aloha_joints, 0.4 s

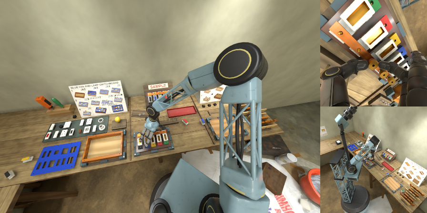R joints -30 47 42 118 -32 35 -91, 251 510 54, -22 -1 -97, -97 -5 22, 24, tips 0 -25 157, 30 108 170, 0 22 160, -30 94 176. Torso joints 539. Base. Head 35 52. Camera 1 253 863, 50 35 -79, 58 -82 0
[-0.524, 0.815, 0.732, 2.059, -0.562, 0.611, -1.591, 0.16, 0.000, -0.025, 0.157, 0.030, 0.108, 0.170, 0.000, 0.022, 0.160, -0.030, 0.094, 0.176, 0.539, 0.000, 0.000, 0.000, 0.616, 0.909]

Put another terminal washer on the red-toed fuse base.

[-0.516, 0.792, 0.746, 2.066, -0.553, 0.619, -1.591, 0.17, 0.000, -0.025, 0.157, 0.030, 0.116, 0.164, 0.000, 0.023, 0.160, -0.030, 0.110, 0.167, 0.539, 0.000, 0.000, 0.000, 0.613, 0.909]
